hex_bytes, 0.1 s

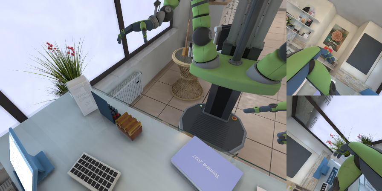R -78 277 681, -33 29 -90, -93 4 36, 118, tips 15 -28 141, 23 110 144, 6 110 144. L 311 372 254, -96 24 -11, -1 36 93, 118, tips 15 27 141, 23 -110 144, 6 -110 144. Camera 1554, -6 68 73, 100 9 0

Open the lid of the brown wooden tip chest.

8018028048008008001908008008007E58008007F3697779800800800800800800000800800800800800800800800800
